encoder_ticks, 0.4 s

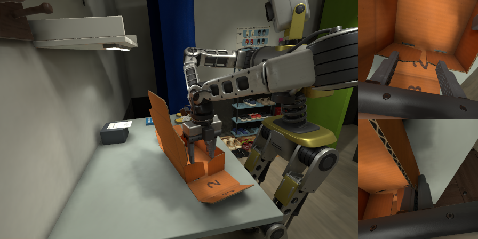R joints 99 19 -121 102 -69 34 -32, 378 44 51, -9 49 -87, -99 -17 1, 3. L joints 100 34 -112 100 95 -72 -17, 450 136 87, 3 0 -100, -99 -16 -3, 64. Torso joints 425. Base. Camera 617 600 412, -20 -91 -36, -97 24 -7
3170,2262,668,3207,1263,2431,1680,3,3190,2436,775,3185,3124,1226,1856,64,425,0,0,2048

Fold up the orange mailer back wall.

3171,2260,665,3201,1260,2425,1690,0,3167,2433,768,3184,3121,1237,1857,64,424,0,0,2048
